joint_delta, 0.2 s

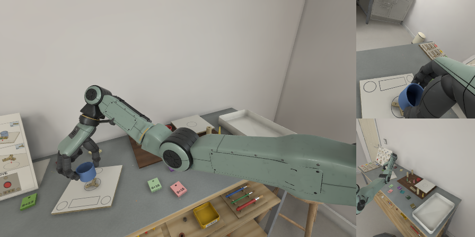R joints -34 70 45 37 -103 -66, 608 513 93, 0 0 -100, -39 92 0, 49, tips 20 22 149, 31 90 150, 8 89 149, -13 51 67. Torso joints 449. Base. Camera 77 376 500, 81 -36 -46, -43 -90 -5

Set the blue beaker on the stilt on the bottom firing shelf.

R500491507499503500486t501514498i499492499m500492498r500499501
